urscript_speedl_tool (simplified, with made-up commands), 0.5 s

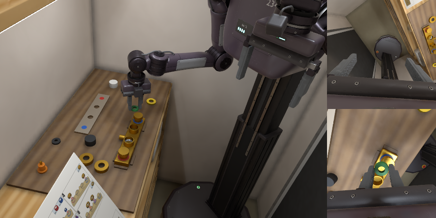R -41 698 908, 1 100 1, 94 -1 35, 31. L 239 277 465, 0 100 0, -70 0 71, 110. Base. Camera 809, 7 61 79, 99 -11 0

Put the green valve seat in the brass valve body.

right: speedl(in_tool([-0.117, -0.037, 0.047, 0.00, 0.00, -0.25]), a=5)
right: rq_move(195)
left: speedl(in_tool([0.001, -0.001, 0.001, 0.00, 0.00, 0.00]), a=5)
left: rq_move(0)
set_base([0.000, 0.000, 0.000])
